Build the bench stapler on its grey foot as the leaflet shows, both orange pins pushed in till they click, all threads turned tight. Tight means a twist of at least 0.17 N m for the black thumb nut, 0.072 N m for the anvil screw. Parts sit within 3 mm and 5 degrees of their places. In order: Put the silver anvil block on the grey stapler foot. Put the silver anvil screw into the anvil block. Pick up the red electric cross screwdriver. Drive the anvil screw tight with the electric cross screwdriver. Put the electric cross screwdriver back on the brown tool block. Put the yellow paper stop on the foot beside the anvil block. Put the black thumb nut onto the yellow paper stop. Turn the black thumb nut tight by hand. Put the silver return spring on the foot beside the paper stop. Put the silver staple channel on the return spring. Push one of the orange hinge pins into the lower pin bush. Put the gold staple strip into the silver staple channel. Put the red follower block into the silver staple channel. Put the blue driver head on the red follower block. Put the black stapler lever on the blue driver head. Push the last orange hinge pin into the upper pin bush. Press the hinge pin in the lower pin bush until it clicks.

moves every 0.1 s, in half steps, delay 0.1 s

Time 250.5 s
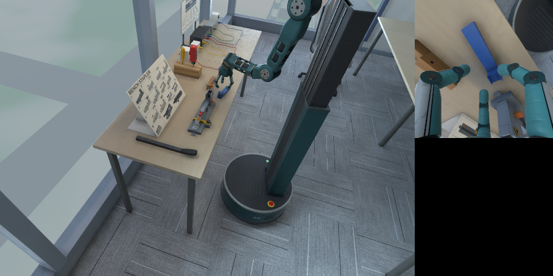C547 R538736600496600503501503400054t500464653i531518653m470517653e586665534

R502510504
hold
hold
R502514498
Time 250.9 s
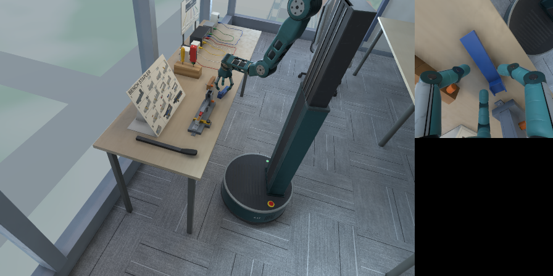C547 R539741602500600500500500400054t500464653i531518653m470517653e583663538

R502528500
R500530500
R500526500
R500524500
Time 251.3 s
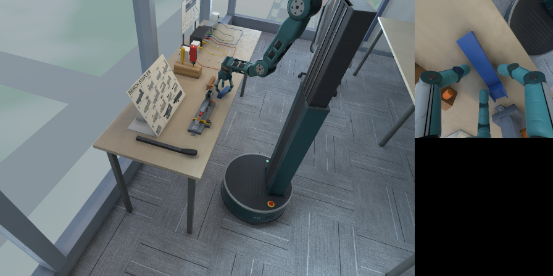C547 R539745602500600500500500400054t500464653i531518653m470517653e582663539

R500522500
R500514500
hold
hold
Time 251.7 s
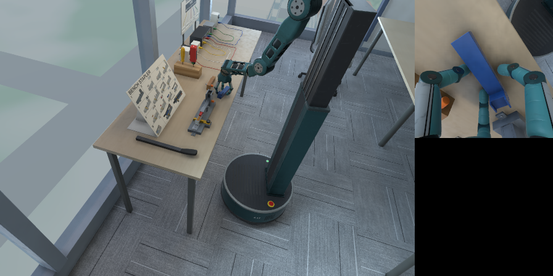C547 R539750602500600500500500400054t500464653i531518653m470517653e580662541

Rt500504500i497498500m503498500
Rt500506500i495497500m505497500
Rt500506500
Rt500506500i495497500m505497500
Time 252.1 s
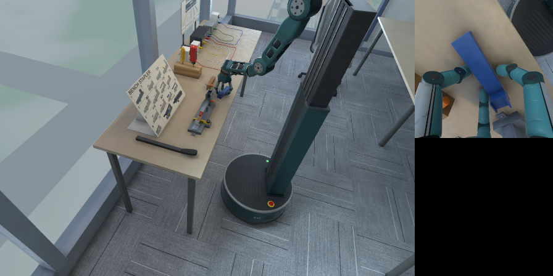C547 R539750602500600500500500400046t500469653i528516653m473516653e580662541

Rt500506500i495497500m505497500
Rt500506500i495497500m505497500
Rt500500499i499500499m505497499
Rt500499499m506497499
Rm506496499
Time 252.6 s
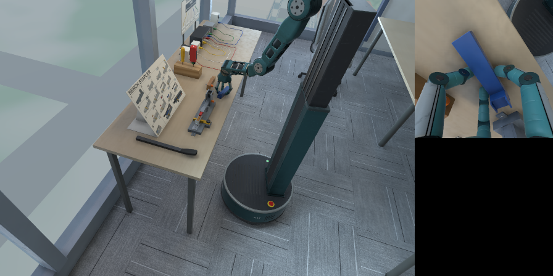C547 R539750602500600500500500400039t500474653i526515654m477513653e580662541

hold
Rm506497499
Rt500504499i493496498m506496497
Rt500509497i486492495m512493494
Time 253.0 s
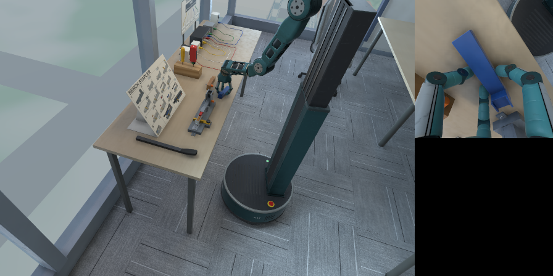C547 R539750602500600500500500400038t500473652i527516653m481511653e580662541

Rt500513495i481489492m517490491
R500500500
Rm514492492
R500498500
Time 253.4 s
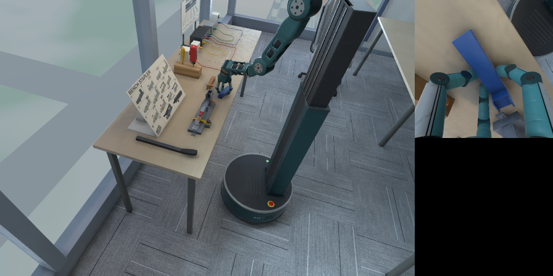C547 R539750602500600500500500400028t500481649i527516653m485509651e580662541

R500492500
R500486500
R500482500
R500484498
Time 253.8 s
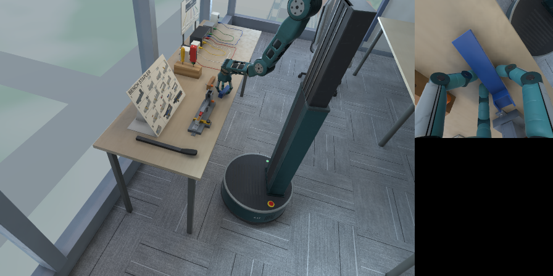C547 R539748602500600500500500400028t500481649i527516653m485508651e581663540

R500490498
R500496500
hold
hold
R484474503507500507500
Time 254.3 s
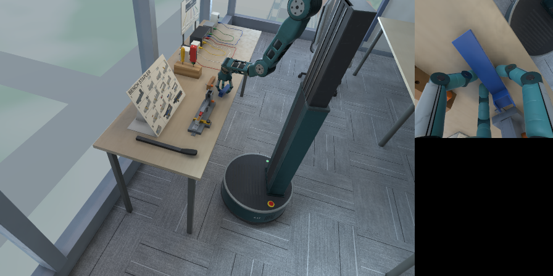C547 R539746601500600500500500400028t500481649i527516653m485508651e582663539

R468448505515500515500
R448434500522500524500
R432430498529500534500
R423432490529500536500
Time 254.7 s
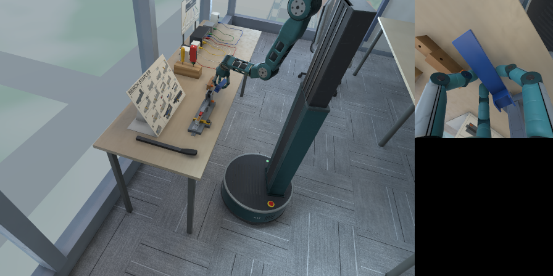C547 R530735602485598514499514401028t500481649i527516653m485508651e585665535

R418436481525500536500
R419442465519498535500
R423448448515494533500
R430458434508492525500
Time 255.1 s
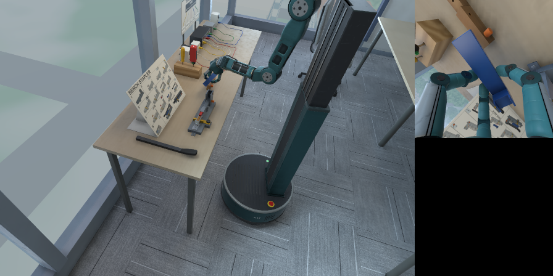C547 R512721597461587530494530405028t500481649i527516653m485508651e588666528

R437464421504492520500
R446472410501490512500
R456478403500488504500
R465486399498486496500
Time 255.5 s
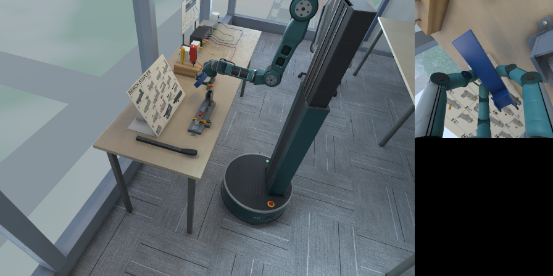C547 R498713579448580530497533406028t500481649i527516653m486508650e590666524

R475494396497486488500
R485506395492488477500
R493516392487490469500
R501526396483492461500
